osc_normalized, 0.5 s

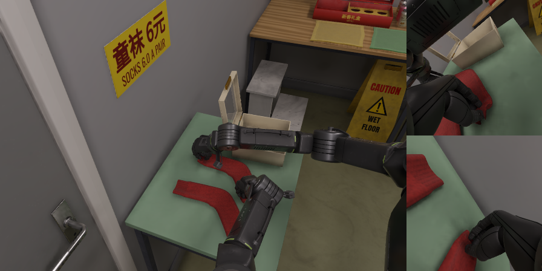R 651 -314 14, 5 -29 -96, 100 3 4, 6, tips 12 29 104, 18 51 106, 3 45 106, -10 44 103, -24 46 92. L 443 -224 13, 4 -5 -100, -60 80 -7, 4, tips 12 -27 105, 18 -43 106, 4 -44 106, -10 -45 102, -23 -46 92. Base. Camera 311 353 819, 33 -65 -68, -90 -43 -3

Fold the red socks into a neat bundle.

[0.001, 0.024, 0.153, 0.008, 0.001, 0.001, 1.00, -0.003, 0.045, 0.003, 0.000, -0.048, -0.011, -0.001, -0.031, -0.001, 0.000, -0.021, 0.001, 0.005, -0.026, 0.000, 0.003, 0.017, 0.149, 0.000, 0.000, 0.000, 1.00, 0.001, -0.033, -0.003, 0.002, 0.014, -0.009, 0.000, 0.024, 0.000, 0.000, 0.026, 0.001, -0.001, 0.019, 0.000, 0.000, 0.000, 0.000]
